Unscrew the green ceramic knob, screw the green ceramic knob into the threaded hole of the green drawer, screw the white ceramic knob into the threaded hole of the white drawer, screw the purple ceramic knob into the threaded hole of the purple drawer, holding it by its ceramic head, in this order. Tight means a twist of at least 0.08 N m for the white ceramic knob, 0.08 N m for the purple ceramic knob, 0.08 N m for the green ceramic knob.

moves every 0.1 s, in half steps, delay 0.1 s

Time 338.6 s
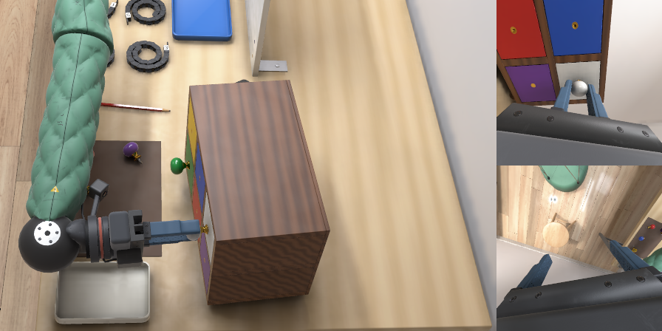C553 R356710441500600500579500562110e258662363 L510766418599500517509413452028e450732532

L498494502617500517500e502452468
L498494502619500518500
L498494500618500520500
L498496500616500519500e497452465
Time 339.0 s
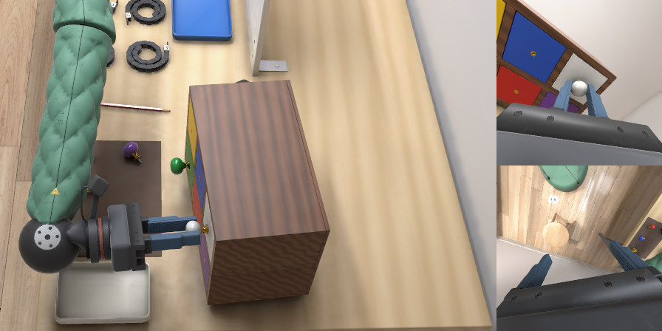C553 R356710441500600500579500562110e258662363 L510766418599500517517482403028e452721528

L498494502618502520500
L498494502616502519500
L500494502616500519500e490454457
L500494502616500519500
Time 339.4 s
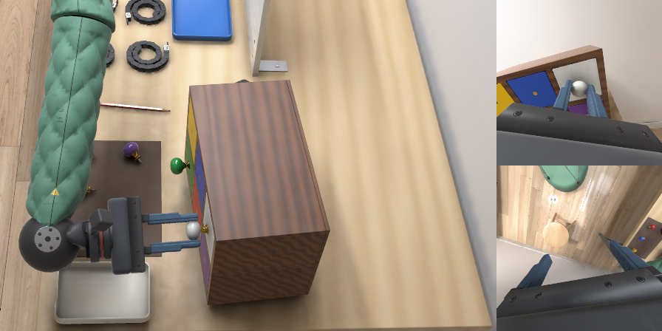C553 R356710441500600500579500562110e258663363 L510766418599500516513555418028e452712525

L498494502618500520500
L498494502619500518500e484456448
L500494502609500516500
L500494500567500509500
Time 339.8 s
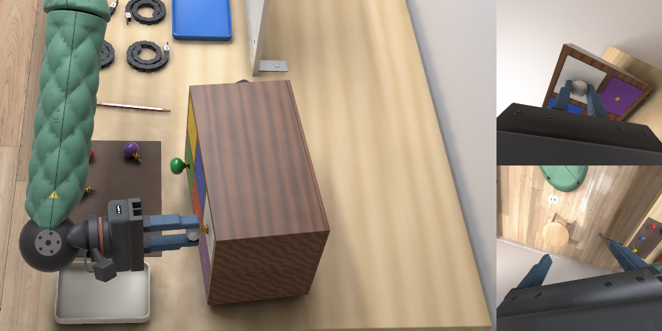C553 R356710441500600500579500562110e258662363 L510766418599500516500600498028e450696517

L500494502526500503500
L500494502504500501500
hold
hold
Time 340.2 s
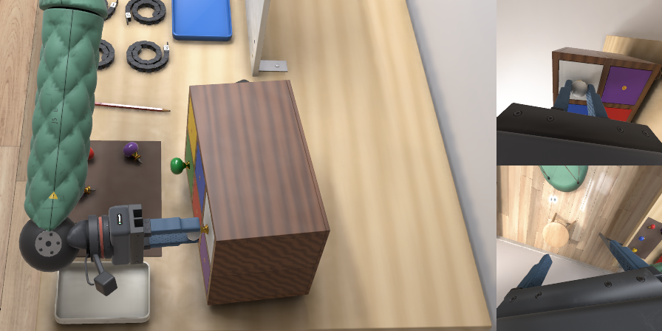C553 R356710441500600500579500562110e258662363 L510766418599500516498599511028e449695516

L498494500453498491508
L498494500409498484500
L500494502389500482500
L498496502388502480500e503564515
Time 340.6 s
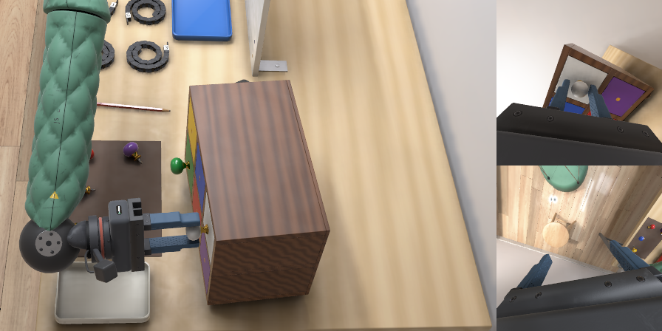C553 R356710441500600500579500562110e258662363 L511766418599501517506592461036e451702520

L496498499388500480500
L496498499392500480500
L496496501387500482500e497562505
L496496501392500480500
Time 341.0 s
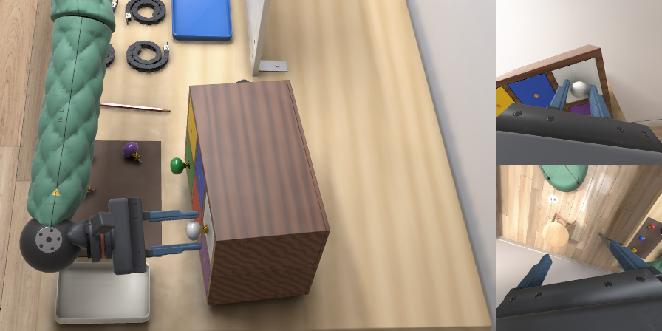C553 R356710441500600500579500562110e258662363 L511766418599501516515533407036e452713526

L498496502390500480500
L498498502390500480500
L496496499392500480500e490558500
L496496501392500480500
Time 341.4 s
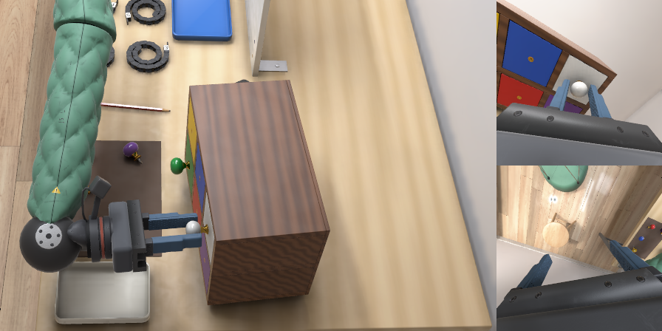C553 R356710441500600500579500562110e258662363 L511766418599500517515453413036e451725530

L496496501390500480500
L498496502392500480500e486556499
L496496499392500480500
L496494499392500480500
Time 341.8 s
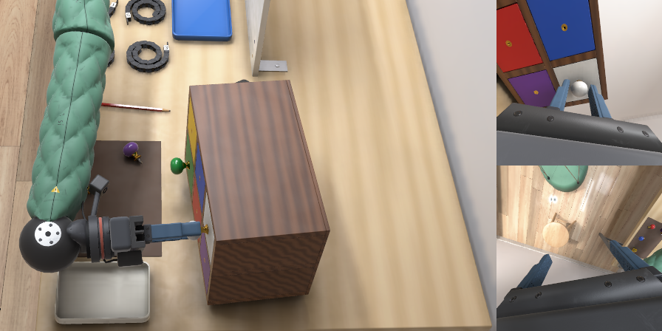C553 R356710441500600500579500562110e258662363 L511766418599500517506407465036e450733532

L496496501389500482500e481558494
L498496502396500481500
L496496499415500485500
L496498499449502490489
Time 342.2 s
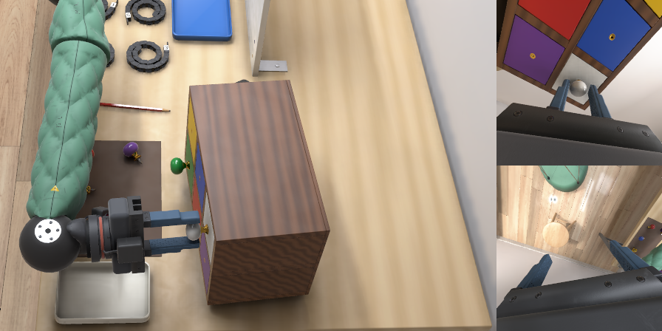C553 R356710441500600500579500562110e258662363 L510766418599501517493412546036e447746534

L496494499491502496500
L496496501530500504500e500488482
L496494501571500512500
L498494502597500515500e509458477
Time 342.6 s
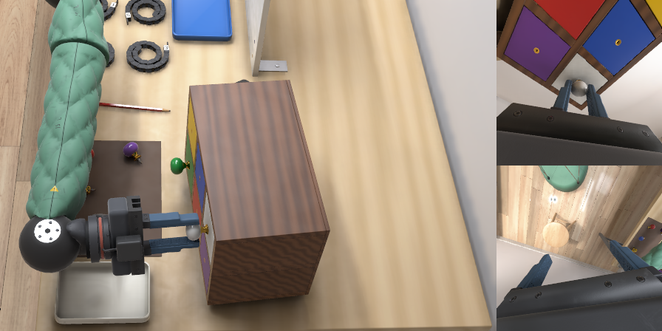C553 R356710441500600500579500562110e258662363 L510766418599500516495405531029e448744534

L498494502609500518500
L498494502611500518500e507452473
L498494502611500518500
L498494502611500516500
